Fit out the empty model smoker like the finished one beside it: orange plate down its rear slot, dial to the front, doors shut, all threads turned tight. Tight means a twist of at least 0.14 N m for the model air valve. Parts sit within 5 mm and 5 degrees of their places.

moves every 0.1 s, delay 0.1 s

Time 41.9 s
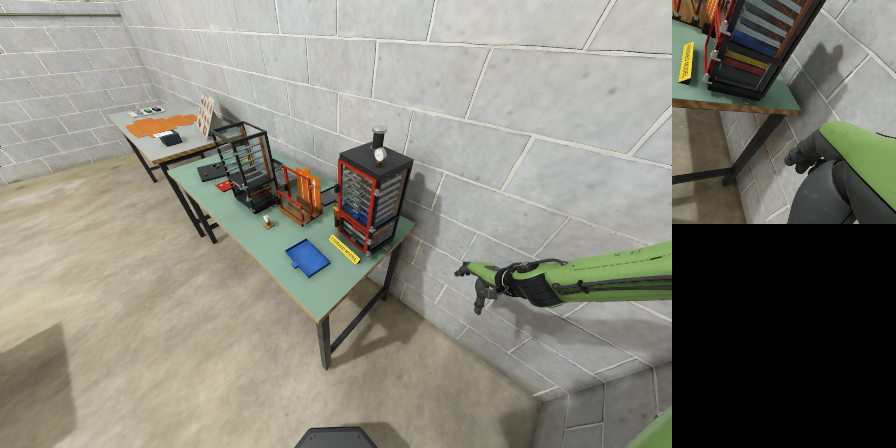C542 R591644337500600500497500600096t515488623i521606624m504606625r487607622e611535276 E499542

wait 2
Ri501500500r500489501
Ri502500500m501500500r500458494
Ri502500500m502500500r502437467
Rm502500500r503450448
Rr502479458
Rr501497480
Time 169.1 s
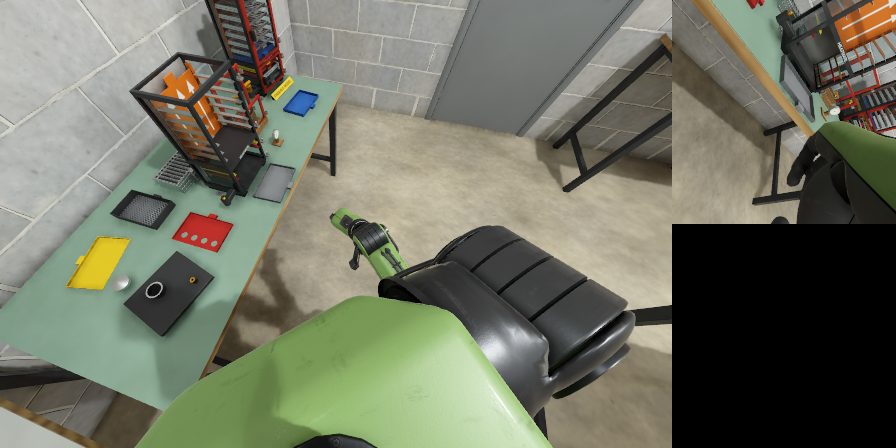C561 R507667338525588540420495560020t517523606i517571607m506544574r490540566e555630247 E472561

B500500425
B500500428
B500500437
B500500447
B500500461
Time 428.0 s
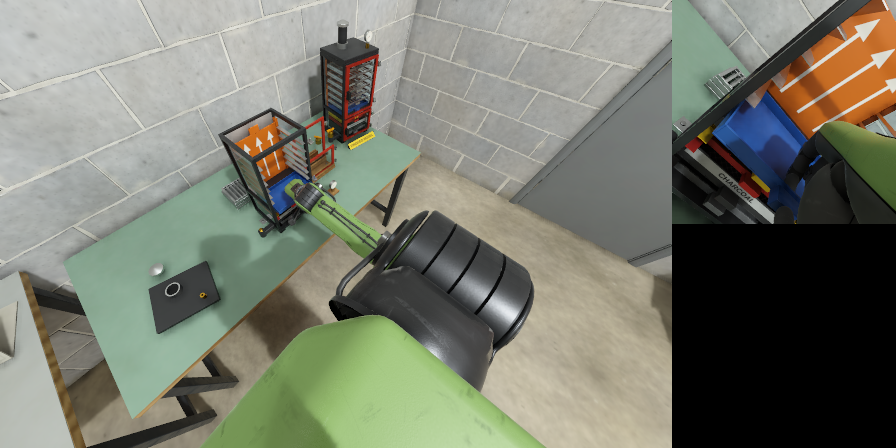C556 R463661383511593534432482571005t516532607i519560609m506544566r490537559e533627303 E451557

hold
hold
hold
R500499500
R500500500500500500500t502512493i502486492
Rt501504498i501495498
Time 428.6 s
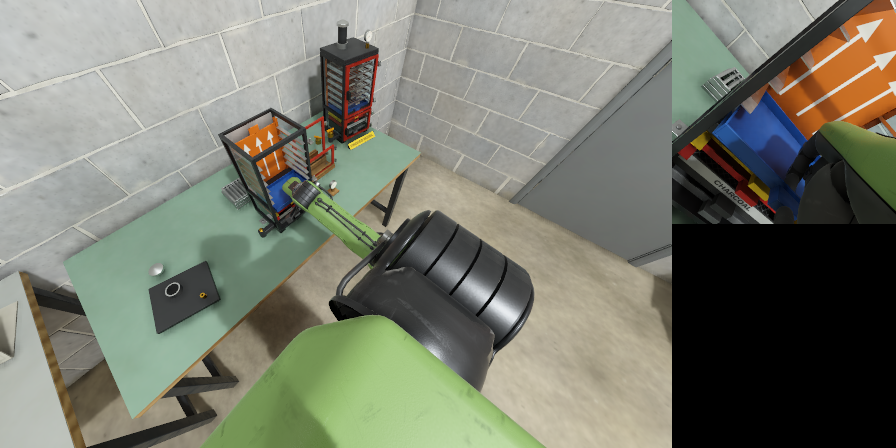C556 R462661384511593534432482571005t516532607i519560609m506544565r490537559e531626304 E451557

Rt500499500i500501500
R500499500t500498500i500502500
Rt500496501i500503500
Rt500495500i500504499
Ri499505499m500500504r500501504
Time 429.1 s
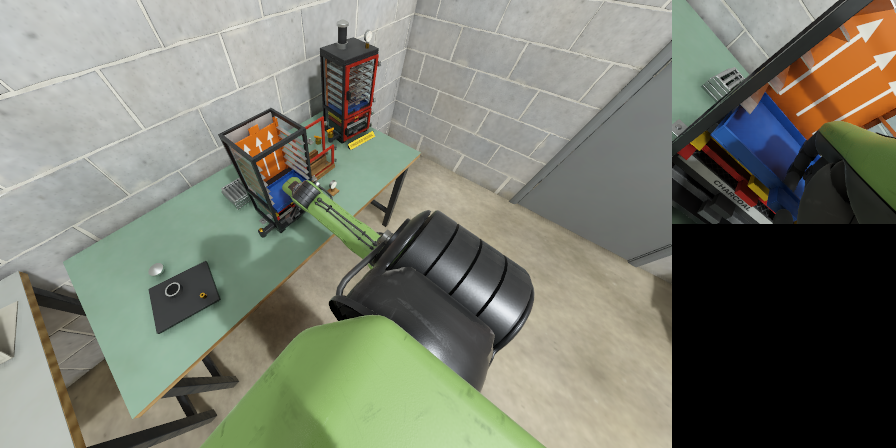C556 R462661384511593534432482571010t516529607i519563610m506544566r490537559e530626304 E451557

Rt501500499i499503499m500500506
Ri499501499m500500506r500501504
Rm500500504r500502504
Rm500500503
Ri500499500
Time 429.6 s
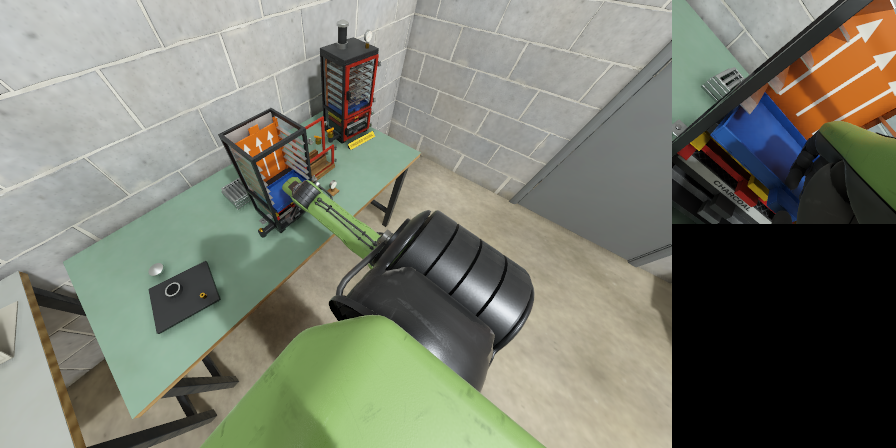C556 R462661384511593534432482571012t517528606i517567608m506544573r490539564e530626304 E451557

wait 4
R500500499
hold
hold
hold
R500495500
R499489500
R499486500501500499500
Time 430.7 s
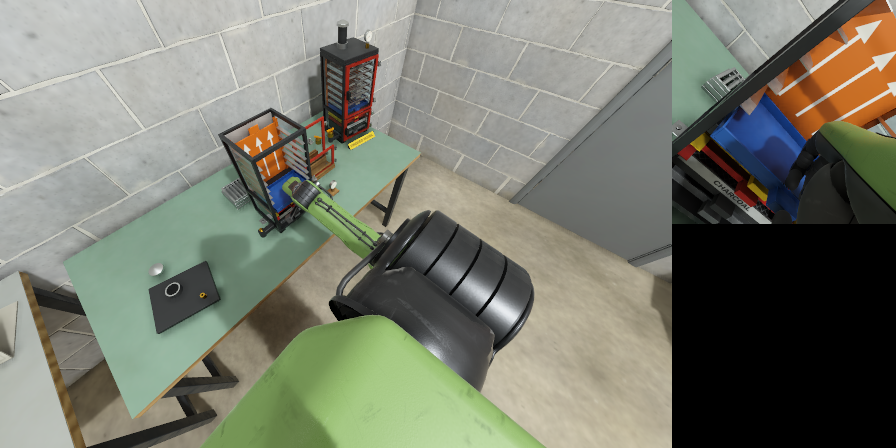C556 R462660384511593534432482571012t517528606i518566608m506544574r490540566e531626304 E451557

R500488500
R501493500
hold
hold
hold
R504501500501501504500t501504500i501495500
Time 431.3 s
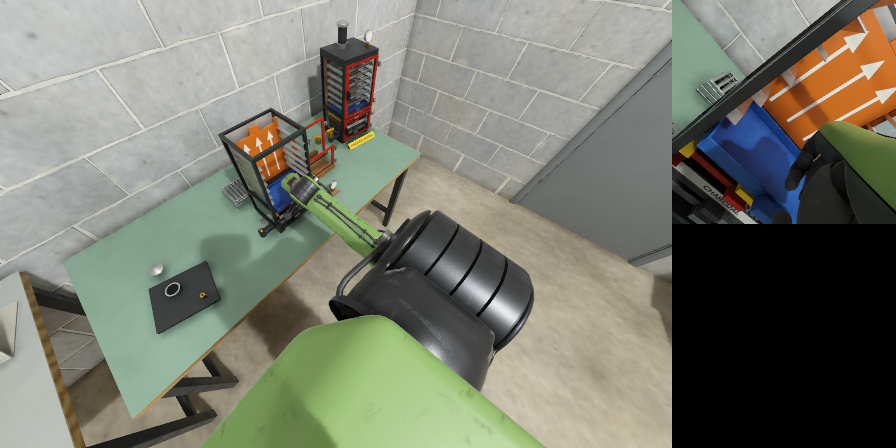C556 R462656384512593535432482571012t517528606i518566608m506544574r490540566e531626305 E451557

R508502499503501508500
R513503496504500512500i500495500
R514502493505499514500t500502500i500495500
R513500489504498516500t500502500i500495500
R510499487502496516500t500502500i501495500
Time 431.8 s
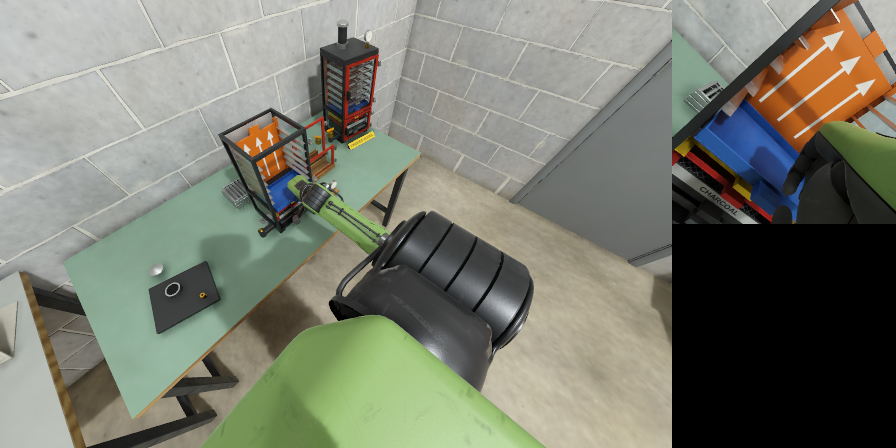C556 R466657383498592540436468570005t518532606i518560608m506544574r490540566e542625303 E451557

R507499487501495514500t500503500i501495500
R503500490501495513500t500503500i501495500
R498503498502495510500t500503500i500496499
R495506506504495508500t500503500
R493506509505495507500t500503500
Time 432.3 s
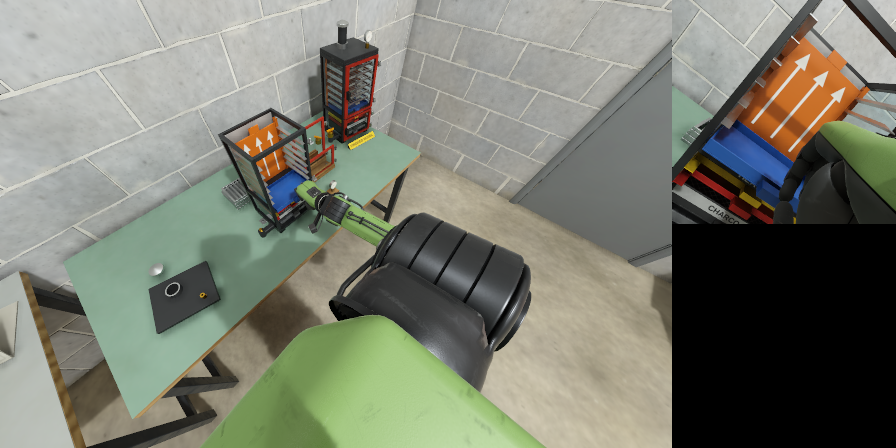C556 R468657378473587541441451564000t518536606i519552608m506544574r490540566e555621301 E451557

R493505509505495507500t500504500i500499500
R494505508505496507500t500505500
R495505507505496507500t500500499
R496504506505496507500t500502498i500497498m500500499r500500499
R497504505506495507500i501496498m500500497r500500498
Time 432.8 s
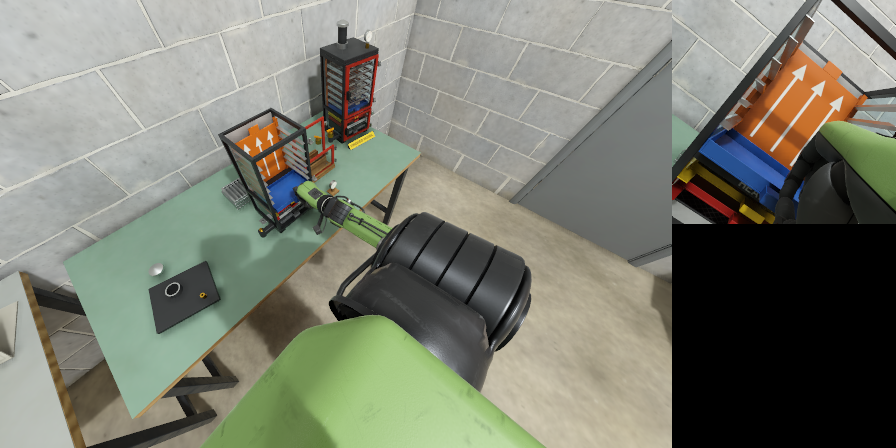C556 R464659382459579546443439554000t517540607i519552608m506544574r490540566e552622301 E451557

R498505504506496507500m500500497r500500497
R498506503505496507500m500500497
R498505503505496507500m500500497r500501498
R499504502505496507500t501504498i501496498m500500498
R501505501505496506500
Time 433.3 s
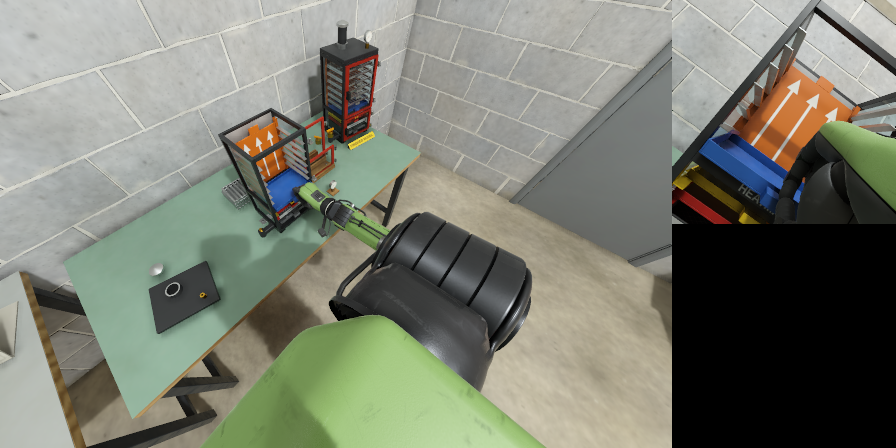C556 R462660385446568549448427543000t517539606i520550607m507544570r490540562e549623301 E451557

R501506500506497506500i500497499m500500501
R501505499506497507500t501505498i500496499
R502505498505497507500i500495499
R503505497505497507500t501506498i501495498m500500499
R503503495506497507500t501507497i501494497r500500499
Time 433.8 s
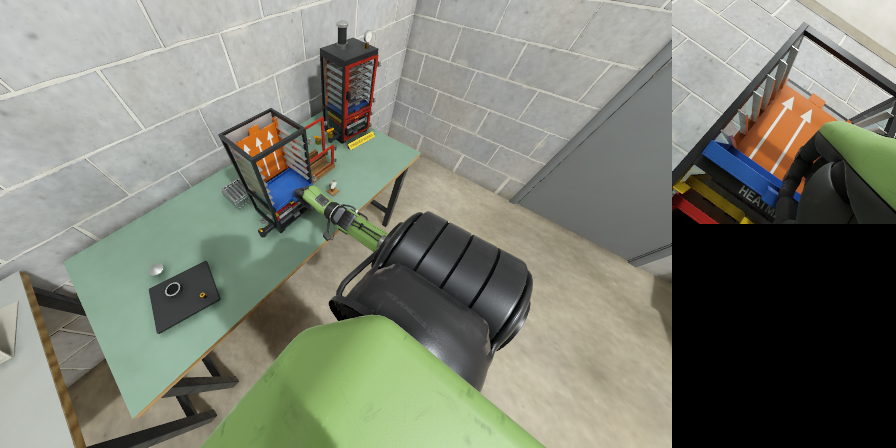C556 R463661384435556551455417532000t518540606i520550607m507544570r490541562e545625301 E451557

R504501493506497507500t501508496i500494496
R505500492506497507500m500500499
R506500492506497507500t501506497i497496498m500500497r500501498
R506500492506497507500t500502499i497500500r500501497
R504501495505498506500t500501499i498500499r500501498
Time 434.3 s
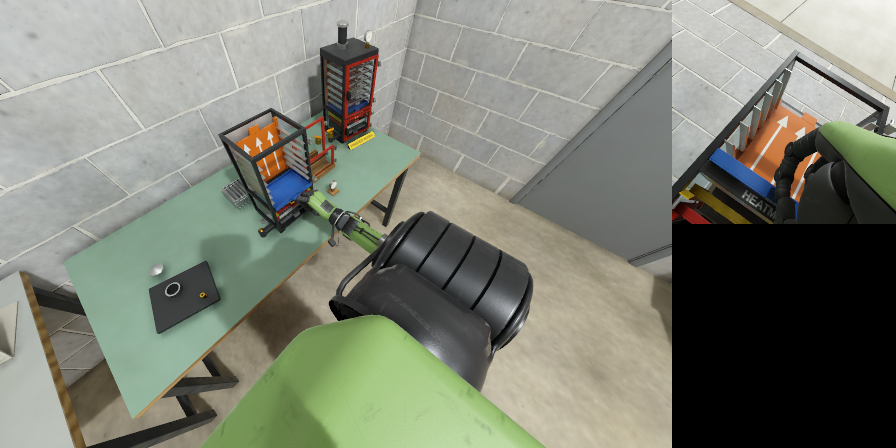C556 R465662381425541552464409521000t517541606i522550607m507544568r490541560e541626301 E451557

R502502497505499506500m500500501r500500501
R499503501504501505500
R497503503503502505500
R495502504503502504500i500499499m500500501
R494502503502502504500
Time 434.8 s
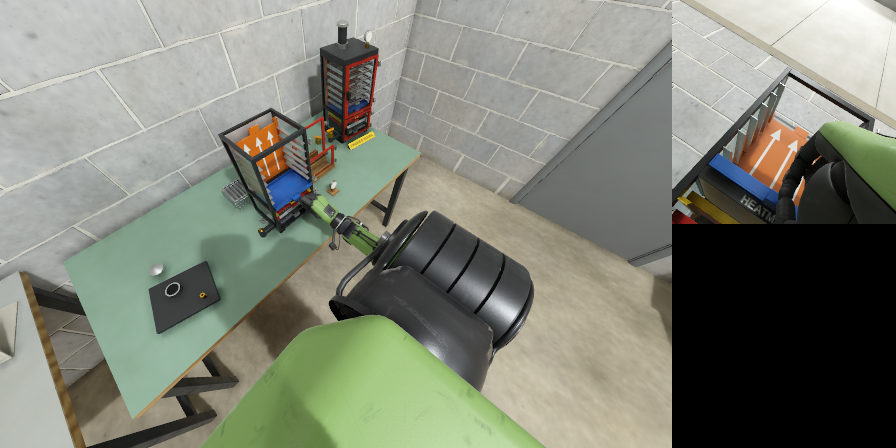C556 R465662380422529555473404513000t517540606i520551607m507544567r490542560e534626304 E451557

R490501507501503503500r500499500
R486501511500504502500
R485501512499504501500
R488501510499503501500
R491500509499503501500
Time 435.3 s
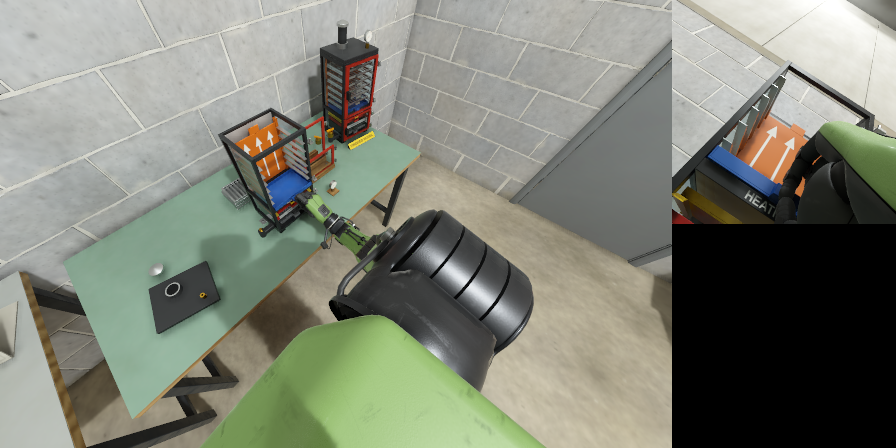C556 R460663384423524559479403513000t517540606i520552607m507544568r490541560e522625308 E451557

R492500508500503500500
R492500507500503500500
R493500506499502500500
R495499504
Rt501505498i501496499m500500501r500500501
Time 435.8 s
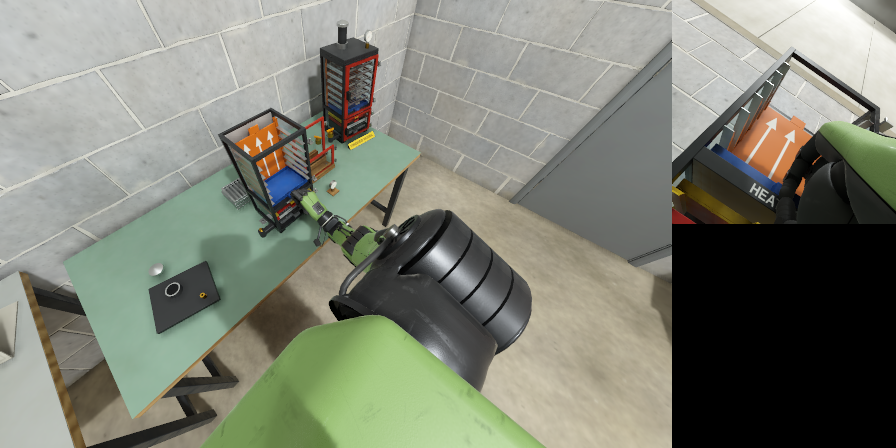C556 R456663388426524563481403514000t517540606i520551606m507544568r490541560e514622313 E451557

Rt502511494i502491495
R497500502t503517490i503486491m500501498r500501499
R497500501m500500497r500501497
R502500499501499500500i503486491m500500497
R507500495501498500500i503485491m500500497r500501497
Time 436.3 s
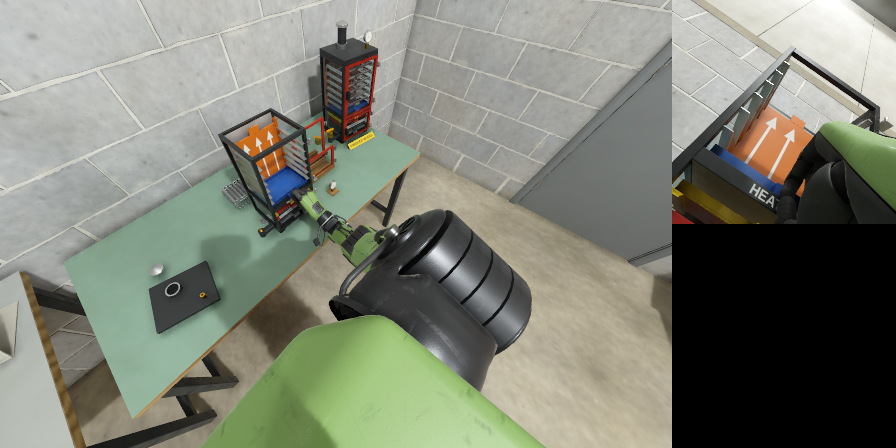C556 R456663388426524563481403515000t517541605i519551606m507544566r490542559e514622313 E451557

R514500489502496500500
R519499485502495500500i503485490m500501498
R517498485502495500500t503517489
R511498488502496500500t503515491i503487491m500501498r500501498
R505499493t502510494i502492494m500501497
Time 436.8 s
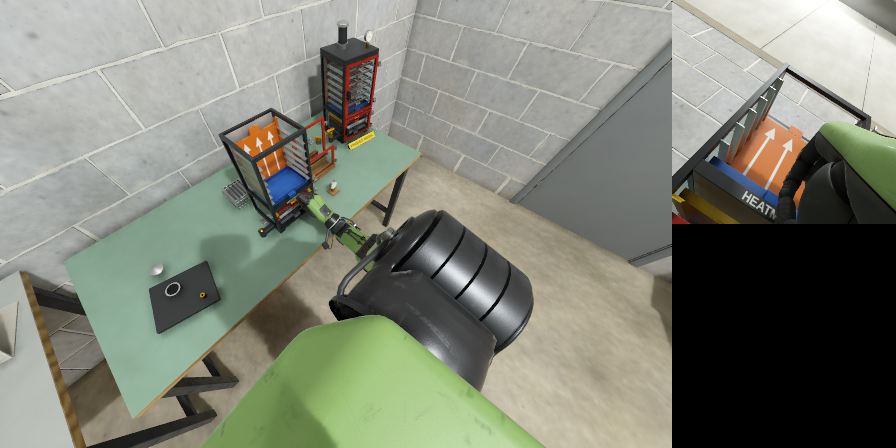C556 R462662383422523558480403511000t517541606i520550607m507545563r490543556e524625308 E451557

Rt501504496i501496497r500501498
Rt501500498i501500499
R500499500t501500499m500499503r500499502
Rm500499505r500498504
Rm500499505r500498504 E498498
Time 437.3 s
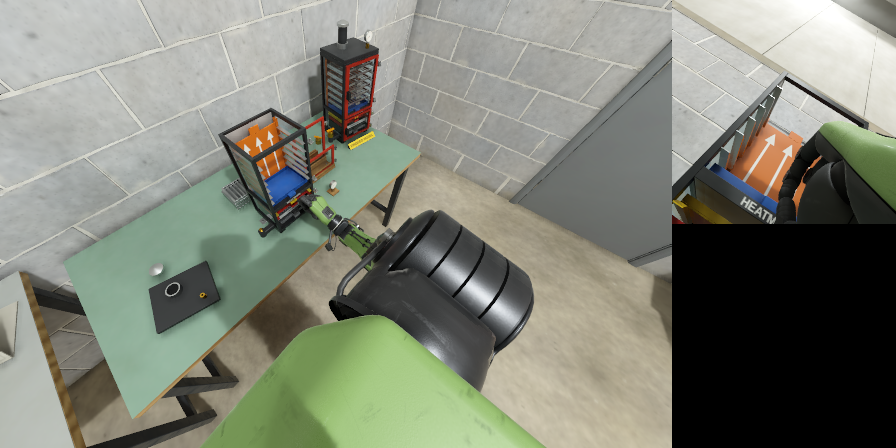C556 R464662381421522557480403509000t517540605i520551607m507546561r490544554e526626307 E451557

Rm500499504r500499503 E488482
Rr500500502 E469453
Rm500500502r500500502 E451424
Rm500500501 E442410
E447418
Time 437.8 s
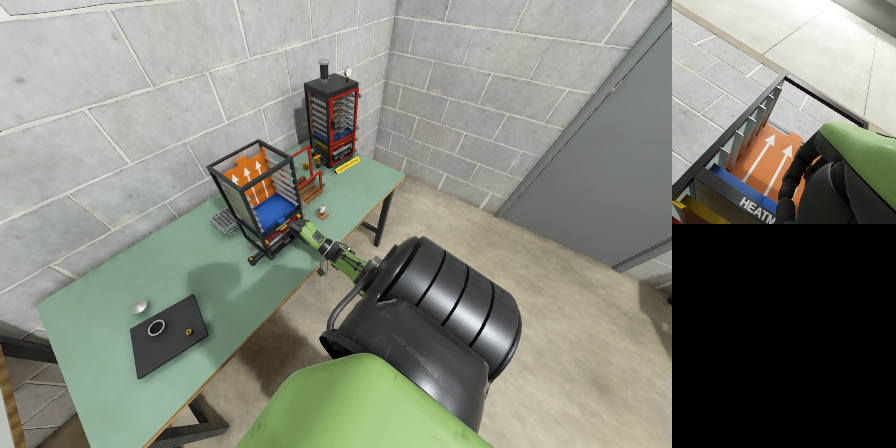C548 R450664375416522549479403507000t517539606i520551607m507544567r490542560e519628307 E445548

E465445
hold
hold
hold
hold
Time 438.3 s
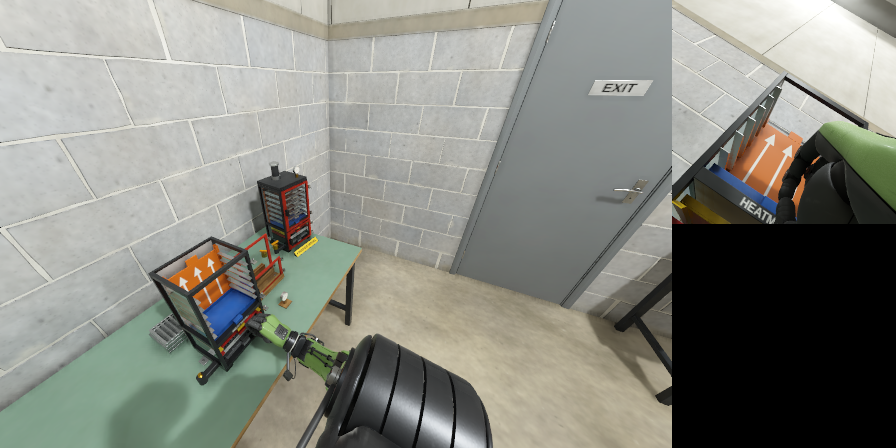C532 R424671361408522533478403503000t517539606i520551607m507544568r490542560e505635307 E435532

hold
hold
R512502498500498500500m500500501
R527504496500496500500t499494503i499506501m500500502r500499502
R544505493501493501500t498484502i498518502m500500505r500499504
R555504490501491501500t498478501i496525501m500500505r500499505
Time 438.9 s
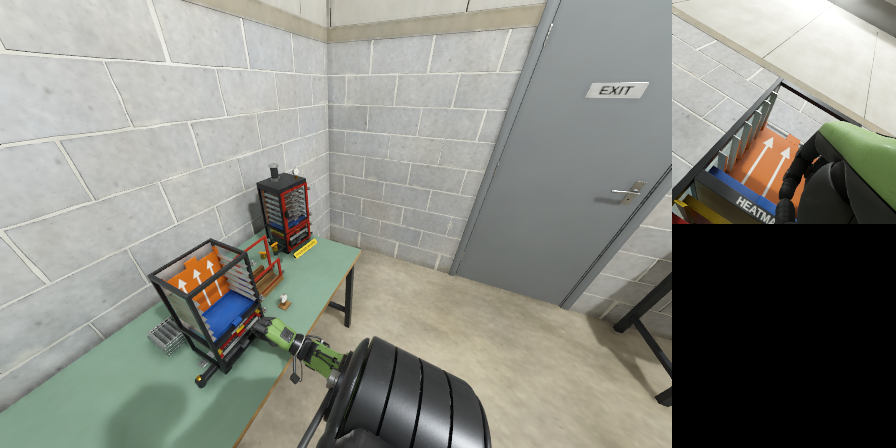C531 R430672360407522529478403502000t517536607i520555608m507544569r490541561e508635307 E435532

R562503487501489500500t498483499i497520499m500500504
R561500488500489500500t500491500i498510499
R548496500498491497500t501497499
R529494515496494494500
R499492533494501492500
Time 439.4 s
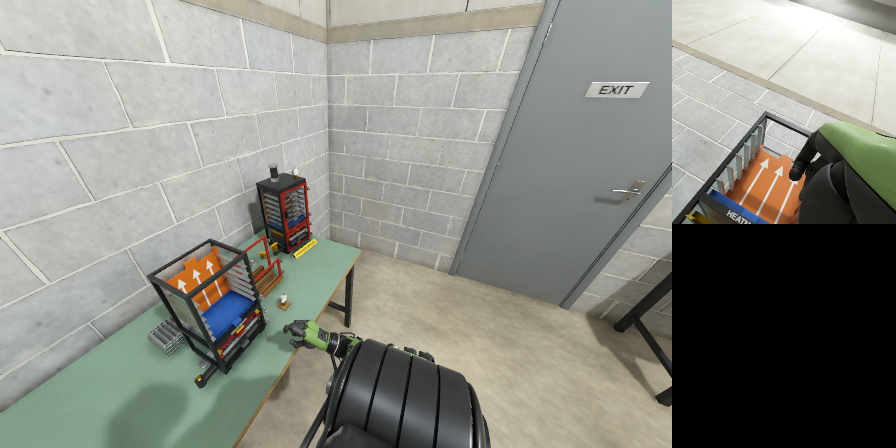C531 R457672357404524513475403499030t516516607i516578608m507544574r490540566e525632310 E435532

R475493546493507492500i500499500
R462490553492511492500
R463489555492513491500
R466486557491514491500
R470483558491515492500
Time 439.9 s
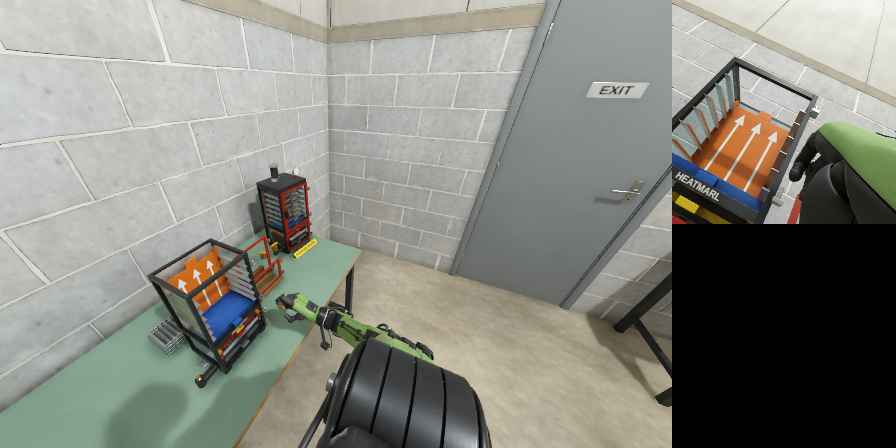C531 R446668380411540522463409517029t516517607i516577608m507544574r490540566e522627318 E435532

R473480559490516493500
R476477559489517494500
R480473560489519495500
R484470559488520495500
R490467558487521496500
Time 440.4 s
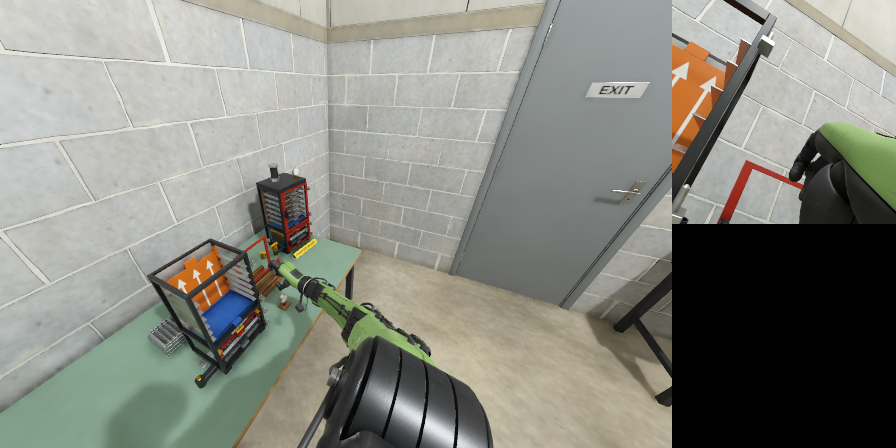C531 R434657410425555537462419544029t516517607i516577608m507544574r490540566e514620327 E435532

R494463556486522498500
R500460555486523499500
R505457551485524500500
R512454547484525502500
R517452542483526503500
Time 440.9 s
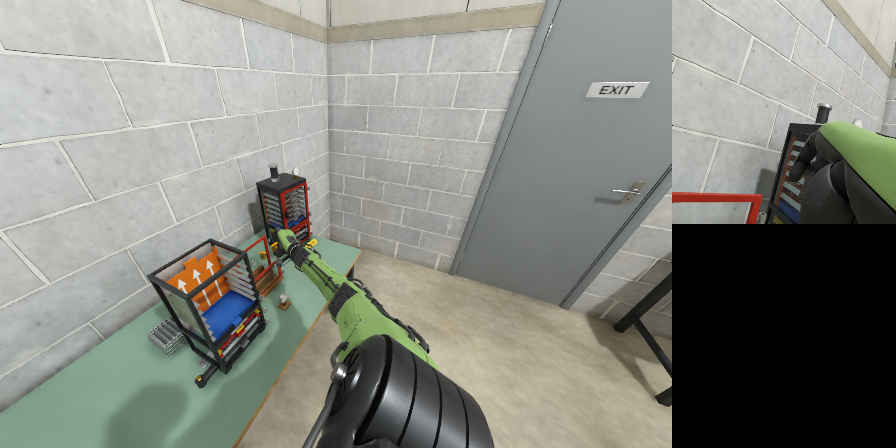C531 R434638437443567547484434574029t516517607i516577608m507544574r490540566e506610336 E435532

R523451536483527504500
R527452529483527506500
R532452521483527507500
R536454514483527507500
R538456506483526508500
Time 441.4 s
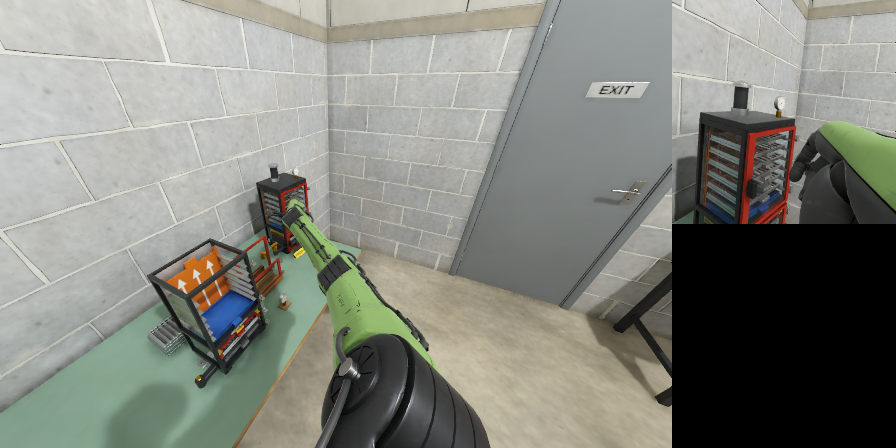C531 R448614453458577548528461587029t516517607i516577608m507544574r490540566e500596344 E435532

R536461500484524508500
R529470496487519506500
R520480494491513504500
R511490496495507502500
hold
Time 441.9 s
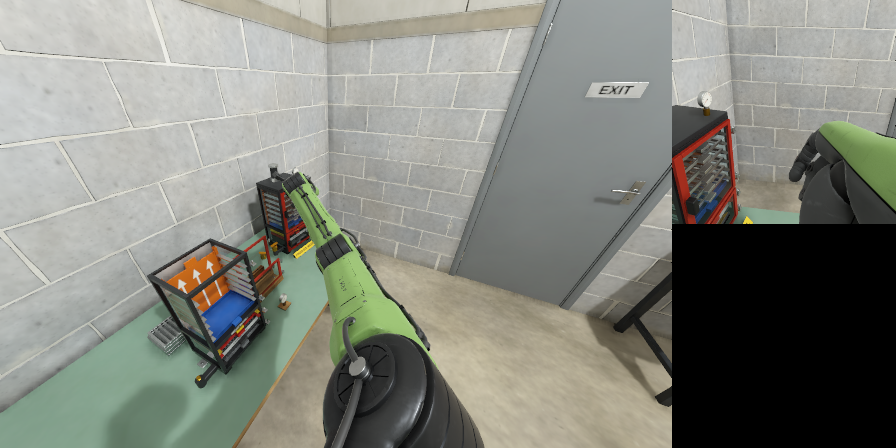C531 R462599452464583543560485579029t516517607i516577608m507544574r490540566e498584348 E435532

hold
hold
hold
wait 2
R499500499
hold
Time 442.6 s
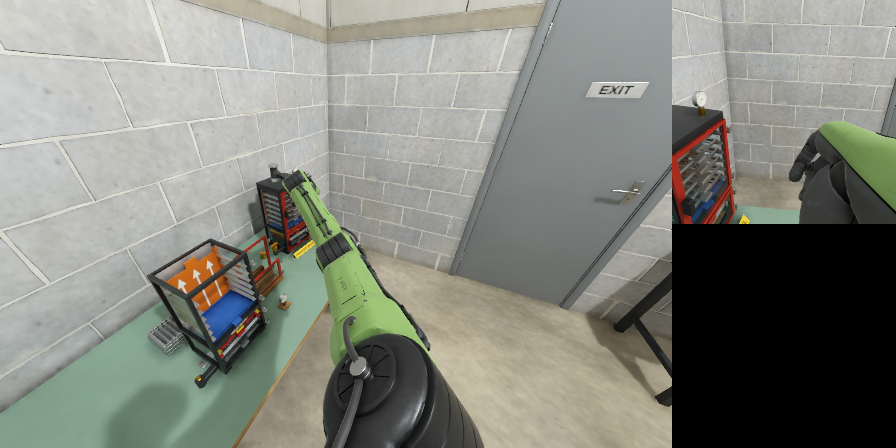C531 R463598452464583543560485578029t516517607i516577608m507544574r490540566e498584349 E435532

hold
R500500500
hold
B500500502
B500500509
B500500519
R498499499 B500500531
R497500499500500500500 B500500541
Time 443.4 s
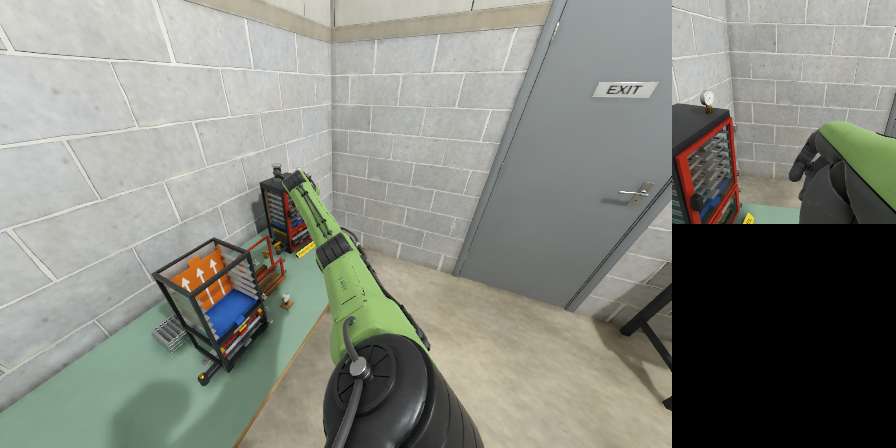C531 R462598452464583543560486579029t516517607i516577608m507544574r490540566e498584348 E435532

B500500550
R499500499 B500500558
R499499499 B500500565
B500500571
B500500577
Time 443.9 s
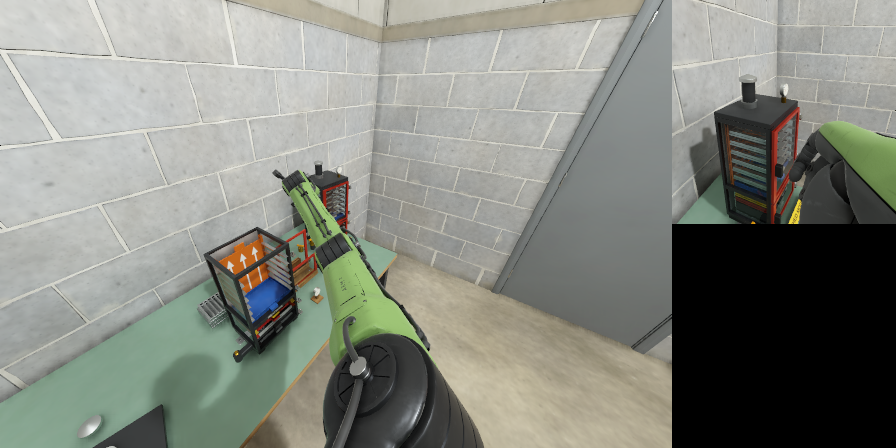C531 R462598452464583543560486579029t516517607i516577608m507544574r490540566e498584348 E435532

R499500499500500500500 B500500582
B500500584
R499499499 B500500585
B500500586
B500500586
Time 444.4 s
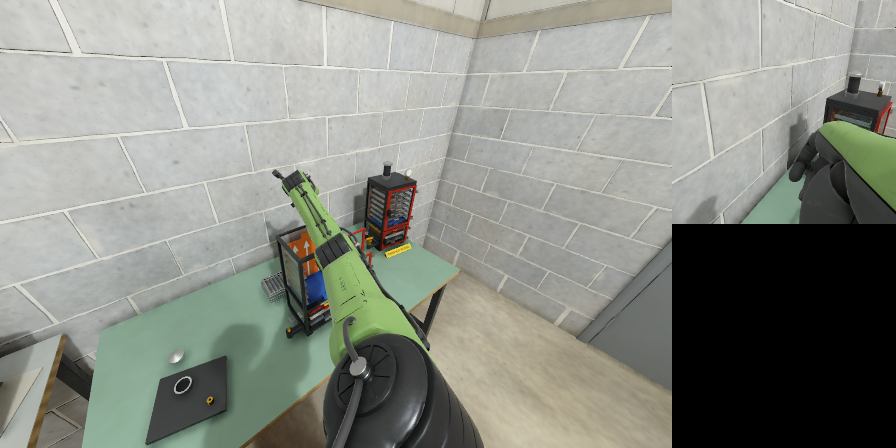C531 R462599452464583542560486579029t516517607i516577608m507544574r490540566e498584348 E435532

B500500583
B500500579
B500500574
B500500569
B500500561
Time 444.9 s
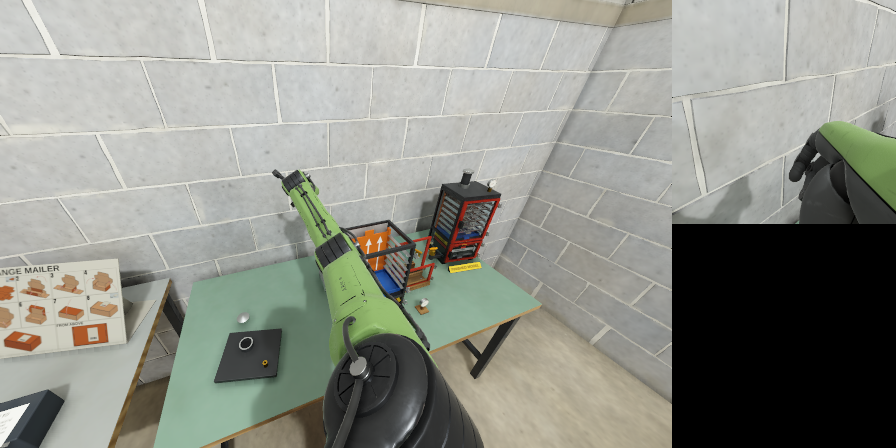C531 R462598452464583542560486579029t516517607i516577608m507544574r490540566e498584348 E435532

R501500500 B500500553
B500500543
B500500534
R502499500 B500500524
B500500514
